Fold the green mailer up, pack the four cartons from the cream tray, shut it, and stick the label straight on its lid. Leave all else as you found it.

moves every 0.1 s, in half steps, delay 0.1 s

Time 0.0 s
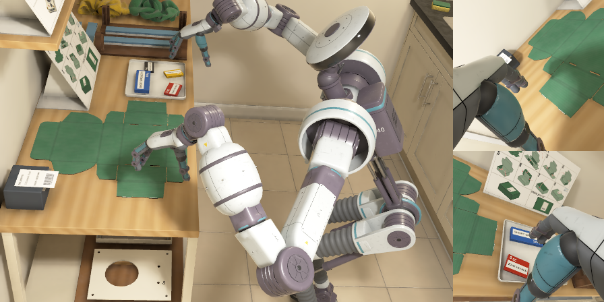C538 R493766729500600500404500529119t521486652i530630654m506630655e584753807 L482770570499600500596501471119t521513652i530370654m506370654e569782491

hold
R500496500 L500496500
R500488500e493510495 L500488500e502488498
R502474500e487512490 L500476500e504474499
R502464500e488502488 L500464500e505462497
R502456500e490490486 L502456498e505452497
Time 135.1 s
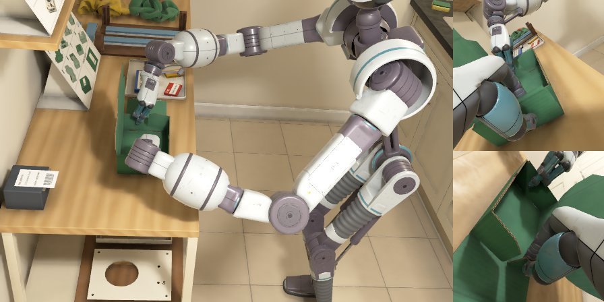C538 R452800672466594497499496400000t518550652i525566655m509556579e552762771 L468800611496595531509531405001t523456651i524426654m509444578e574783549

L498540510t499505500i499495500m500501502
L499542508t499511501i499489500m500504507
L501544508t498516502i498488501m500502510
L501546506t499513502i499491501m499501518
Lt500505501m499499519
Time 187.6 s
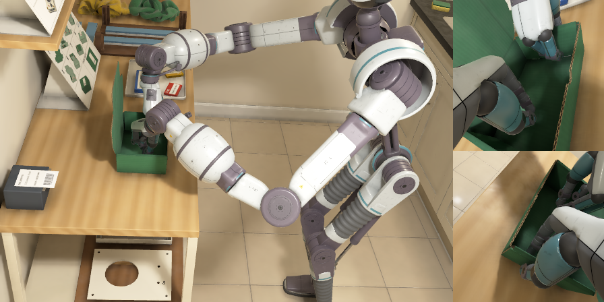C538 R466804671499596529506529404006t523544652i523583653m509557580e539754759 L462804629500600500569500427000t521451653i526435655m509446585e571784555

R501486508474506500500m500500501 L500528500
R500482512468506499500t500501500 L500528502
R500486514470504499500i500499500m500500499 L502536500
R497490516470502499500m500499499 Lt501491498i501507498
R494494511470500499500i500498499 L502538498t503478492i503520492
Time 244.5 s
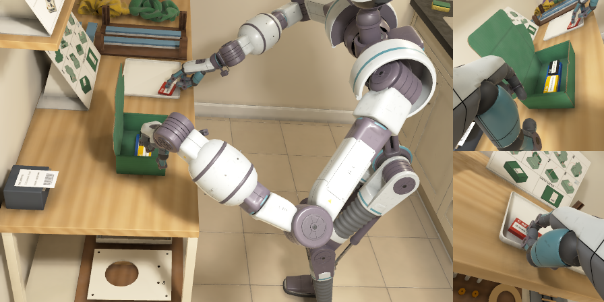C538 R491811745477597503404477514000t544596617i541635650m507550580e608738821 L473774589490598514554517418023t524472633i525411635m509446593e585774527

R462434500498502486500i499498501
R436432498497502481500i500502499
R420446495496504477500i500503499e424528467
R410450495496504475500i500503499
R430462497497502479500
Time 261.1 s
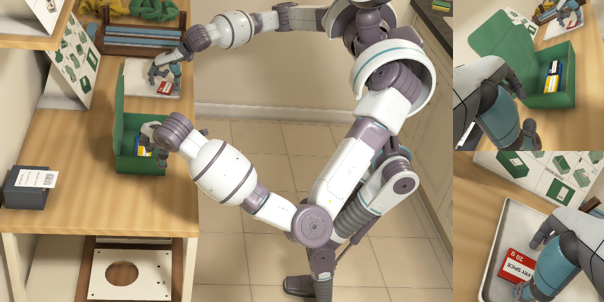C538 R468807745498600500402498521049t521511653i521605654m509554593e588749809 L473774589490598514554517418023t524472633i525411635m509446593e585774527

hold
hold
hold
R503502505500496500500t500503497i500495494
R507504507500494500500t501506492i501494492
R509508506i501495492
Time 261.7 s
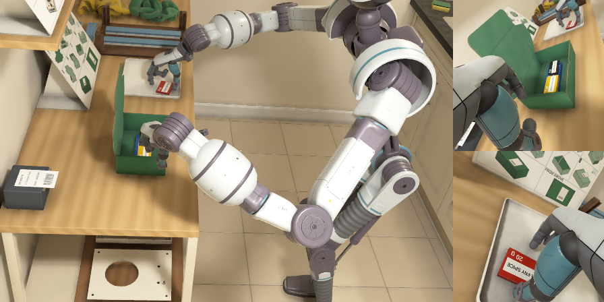C538 R468807746498600500402498519044t522513652i521601651m509554593e589749810 L473774589490598514554517418023t524472633i525411635m509446593e585774527

R508510499500498500500i501497494
R507512497t500502496i500499498
R506512499t500504497i500498500m500500499
R504510499t500502497i500500499m500501500
R502508500t500502500i500498499
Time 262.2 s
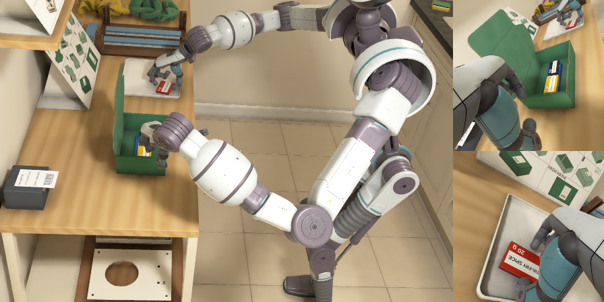C538 R469809746498600500402498518036t522520643i523597645m509554592e590749810 L473774589490598514554517418023t524472633i525411635m509446593e585774527

R500506500t500504501i500496499m500500497
Rt501499499i500501499m500499500
Rm500500501
Rt501497498m500500502
Ri500501500
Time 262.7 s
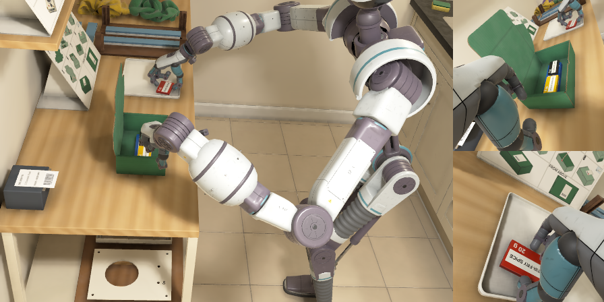C538 R470810746499600500402499518036t522520641i523596643m509554593e590749810 L473774589490598514554517418023t524472633i525411635m509446593e585774527

R500504500t501502495i501497495
R500506500t501505499i501496499m500500499
Rt501510498i501491498m500500496
R500502500t501513497i502489497
R500504500t501507498i501494497m500500496
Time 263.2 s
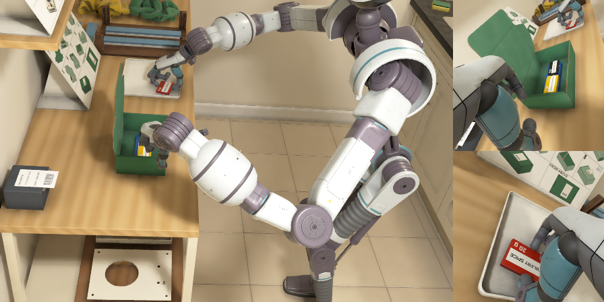C538 R470810746498600500402498518030t523523638i524592641m509554590e590749810 L473773589490598514554517418023t524472633i525411635m509446593e585774527

Rm500500496
Rt500503500i500497500m500500496
Ri500497500m500500496
Rm500500496
Rt501504499i501496499m500500496
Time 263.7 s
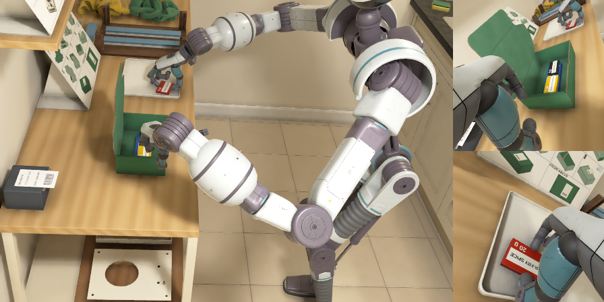C538 R470811746498600500402498518030t523523638i524593640m509555584e590749810 L473774589490598514554517418023t524472633i525411635m509446593e585774527

Rm500500496
Rt500504499m500501497
R500500500
Ri500497499m500501499
hold
Rt500503499
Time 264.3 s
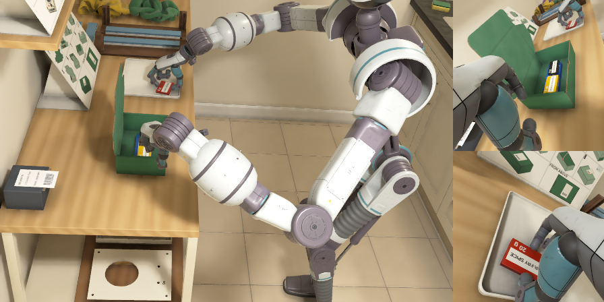C538 R470811746498600500402498518031t523523637i524593639m509556579e590749810 L473774589490598514554517418023t524472633i525411635m509446593e585774527

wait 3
R500498500t501505499i501495499
R500496500
R500494500
R500490500t500505499
R500488500t500501499i500499499m500500501
R498486500t500501499m500499502
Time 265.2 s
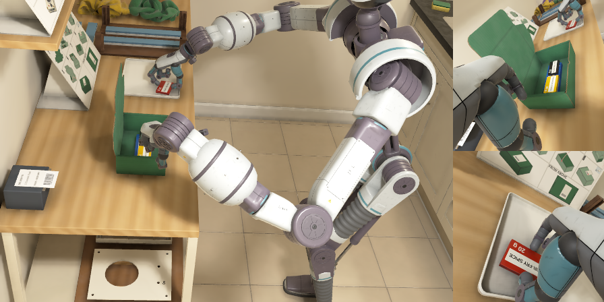C538 R470809746498600500402498518029t524525637i524591639m509556579e590749810 L473774589490598514554517418023t524472633i525411635m509446593e585774527

R500490500t500502499i500498499
R500494500t500503499i500497499
Rt500504499
Ri500496499m500501499
Rm500501498
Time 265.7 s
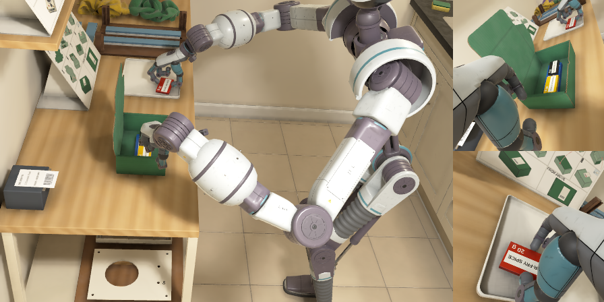C538 R470807746498600500402498518029t524525636i524591638m509556580e590748811 L473774589490598514554517418023t524472633i525411635m509446593e585774527

R500498500
R500492500
R500486500
R500482500
R500480500
R500480500
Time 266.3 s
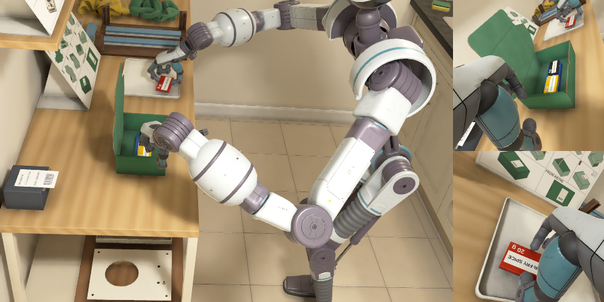C538 R469804746498600500402498518029t524525636i524591638m509556579e590747811 L473774589490598514554517418023t524472633i525411635m509446593e585774527

R500484500
hold
hold
hold
R500490500
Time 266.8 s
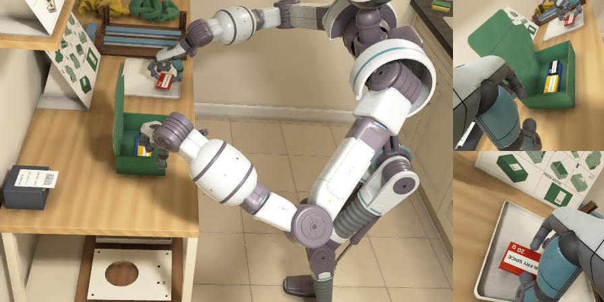C538 R470802746498600500402498518029t524525636i524591638m509556579e589747811 L473774589490598514554517418023t524472633i525411635m509446593e585774527

R500476498
R495448491e488482502
R491430478
R489430456498498502500
R489450431496496501500
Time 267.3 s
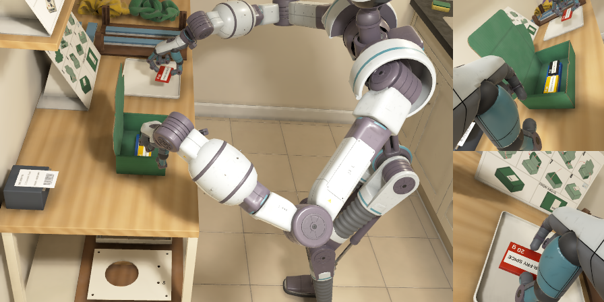C538 R468790742498600500402498517029t524525636i524591638m509556579e586744810 L473773589490598514554517418023t524472633i525411635m509446593e585774527

R491470418494494501500
R492482410493492503500
R495490408493492503500i501496498e459526463
R495492408493492503500e458526461
R494492410495494503500e458526459
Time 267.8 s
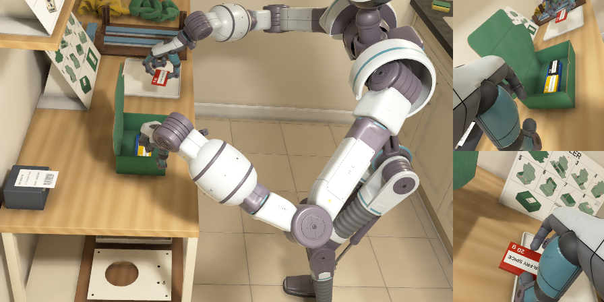C538 R466784719496600494401496511029t524525636i524591638m509556579e575751801 L473774589490598514554517418023t524472633i525411635m509446593e585774527

R495494408493494503500
R495494406493492503500
R495494408493492503500
R497496408493492503500
R497498408493494503500e462524449
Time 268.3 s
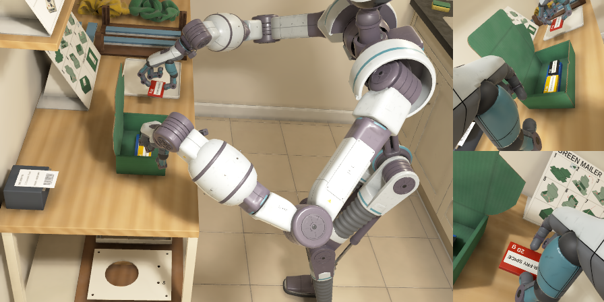C538 R465783696494599489400494505029t524525636i525591638m509556579e565758789 L473774589490599514554517418023t524472633i525411635m509446593e585774527

R497502408495494503500e462522447
R495504408495494503500e463524443
R497508408495496503500e465526440
R499510409495496503500e467526438
R497510408495496503500e468524436
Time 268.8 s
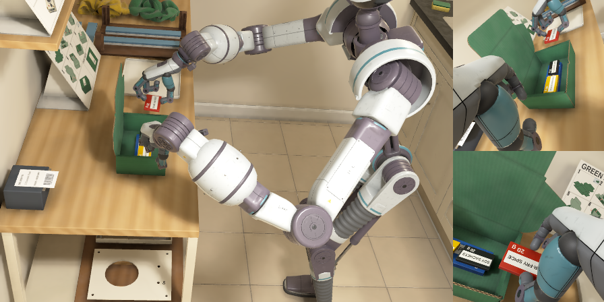C538 R464784672492599485400492501029t524525636i525591638m509556579e556765774 L473774589490599514554517418023t524472633i525411635m509446593e585774527

R497508408496496501500e468522434
R497510406496496501500e470520432
R497508408495496503500e472518433
R499510409495496503500t501505498i500496499e474518433
R500512415495496503500e478516436
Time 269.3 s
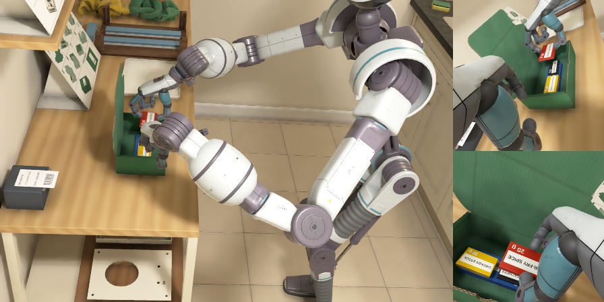C538 R463787649491598481400491498029t524525636i524591638m509556579e548769757 L473774589490599514555517418023t524472633i525411635m509446593e585774527

R499506443498496502500e487510457
hold
hold
hold
hold
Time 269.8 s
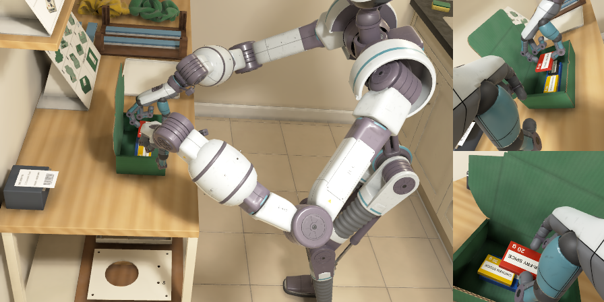C538 R463787642491598480401490496029t524525636i524592638m509556579e547771752 L473774589490598514554517418023t524472633i525411635m509446593e585774527

hold
R496526497
R492552499
R494570499
R496564501e518520501
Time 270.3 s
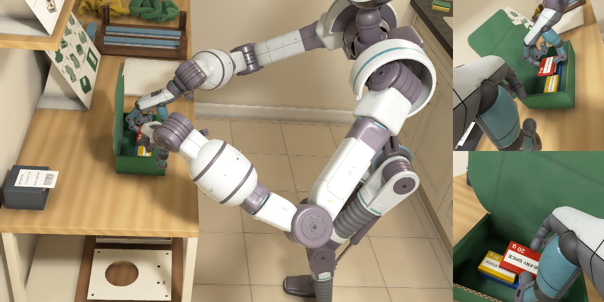C538 R462796641491598480401490496029t524525636i524592638m509556579e549774752 L473774589490598514554517418023t524472633i525411635m509446593e585774527

R498548500e514514502
R500530500e508508501
R502514500
hold
hold
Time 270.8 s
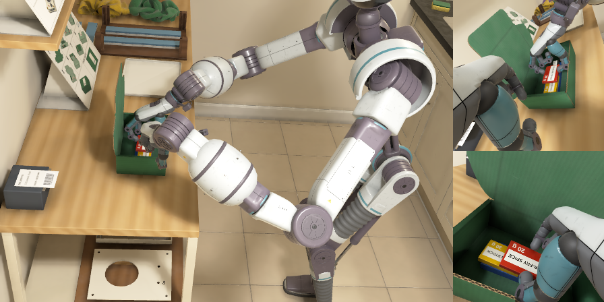C538 R462803641491598480401490496028t525525635i524592638m509556579e551776752 L473774589490598514554517418023t524472633i525411635m509446593e585774527

hold
R500498500t500502499i501497499 L490494500509490493500t500503500i499497500
R502496500t499500500i500499500 L478488500516480488500
R500488500t500499501i500501501 L469484501521476485500
R496480499t499499502i499501502 L471484501522476487500i500499500
R494466499t500499503i499502503 L472486499522474487500
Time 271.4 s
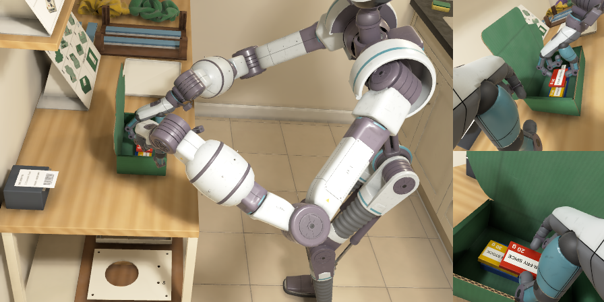C538 R462801641491598480401490496029t524525636i524593638m509556579e550775752 L469771589496597524566521428028t524475633i525409635m509446593e583775530

R494456499502500498500t498494508i498504507m500499506 L474486500523474485500
R497440504513500494500t498493509i499505507m500500507 L474486500521474485500
R502432512524498488500t496495506i499504505m500500507e448444481 L474486500520474487500
R503426541514498488500t499498502m500500507e467446515 L472486499520474487500
R502432575496500489500t498499501m500499506e503464557 L474486500522474487500
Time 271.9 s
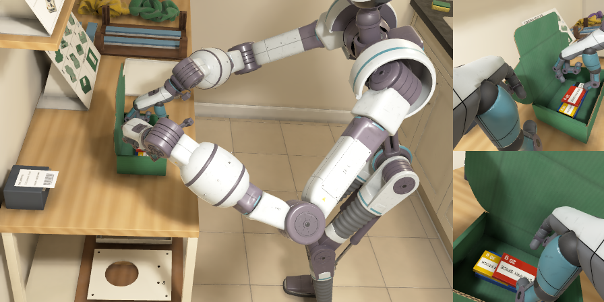C538 R462788643496599490400495495039t521518646i522599647m509555587e543766751 L462767590500591542583524449028t524475633i525408635m509446593e581777534

R502448602477502494500t501499500m500499505e540490594 L473486504522474487500
R502458610466504499500e562502605 L475484506520474487500
R503468608461504502500e578508608 L475486504521476485500
R499466603459504502500 L474484500520476487500
R497470597459504502500 L474488498522474487500
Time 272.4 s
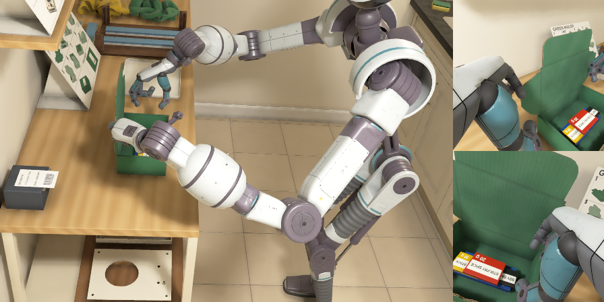C538 R462776667497594467400496498040t522517646i522599647m509554592e558766775 L455763591500581559594520473028t524475633i525408635m509446593e579779538

R491472592459504502500 L474490500523474485500
R481468582459504502500 L475488502521474485500
R464466569460504500500 L475486504520474487500
R442462547460502498500 L475488502520474487500
R423460528460502498500 L474488500523474485500
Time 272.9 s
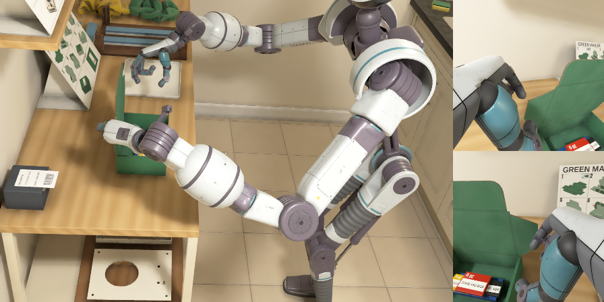C538 R457766686496577437400496503040t522517646i522599647m509554593e570766788 L449759592494568573599511498028t524475633i525408635m509446593e578781542

R407456509460502496500 L474486500523476485500
R409458501464502496500 L476490500520476487500
R439472498478502498500 L484494501511484492500
R476490498
hold
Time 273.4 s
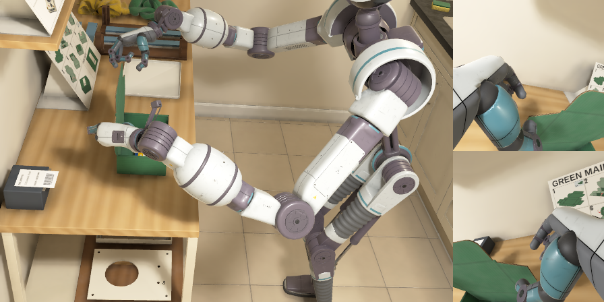C538 R438757687497557418400501504040t522517646i522599647m509554593e563768779 L443756592487557581599499516028t524475633i525408635m509446593e576783546

R504500501500502502500
hold
hold
hold
R501512484t500501497i500499497e498502498 L499512516t500499500i500502500
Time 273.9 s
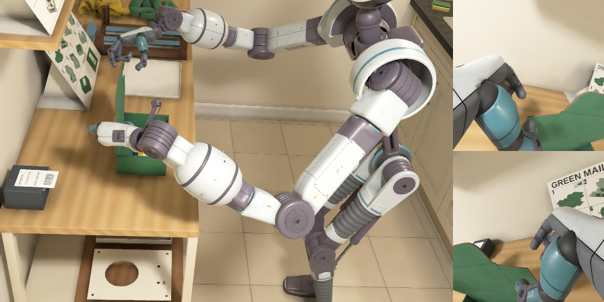C538 R438757687496557418400500504040t522517646i522599647m509554593e563768779 L443756592487558581599500516028t524475633i525408635m509446593e576783546

R503524468500502500500t501505492i501496492 L499524530500502500500t500495500i500505500
R503532458t502505492i502496492 L497532542
R498530459t502505492i502496492 L494530539i500505500
R497528459t501504494i501496495 L493530541t500497500i500505500
R498528461i501495497 L494528538i501505500
